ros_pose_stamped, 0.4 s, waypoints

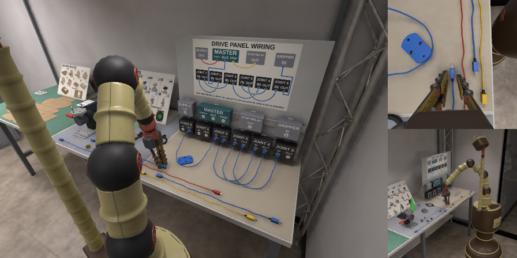R 395 350 25, 5 -18 -98, -97 -26 0, 24. Base. Camera -60 -323 736, 62 58 -54, 67 -74 -3
pose: {position: {x: 0.3948, y: 0.3500, z: 0.0251}, orientation: {x: 0.788, y: -0.608, z: 0.077, w: 0.056}}
gripper: {position: 0.0238}
base: {forward: 0.0000, left: 0.0000, turn_left: 0.000}

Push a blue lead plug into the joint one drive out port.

pose: {position: {x: 0.3948, y: 0.3500, z: 0.0245}, orientation: {x: 0.788, y: -0.608, z: 0.076, w: 0.056}}
gripper: {position: 0.0000}
